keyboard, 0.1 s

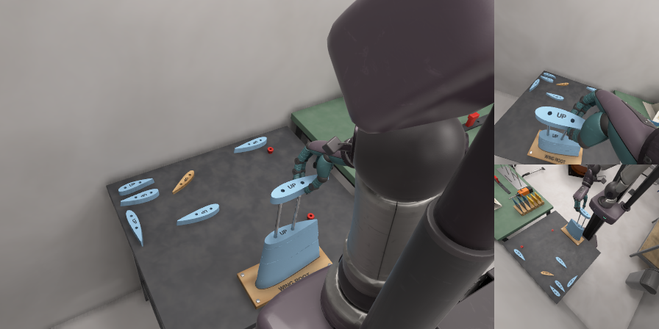R 154 655 606, -32 94 -13, -39 0 92, 22, tips 15 27 124, 23 65 126, 6 65 125, -10 43 56, -22 42 51. Base. Camera 1041, 3 71 71, 100 -4 0

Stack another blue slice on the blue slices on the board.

> x16
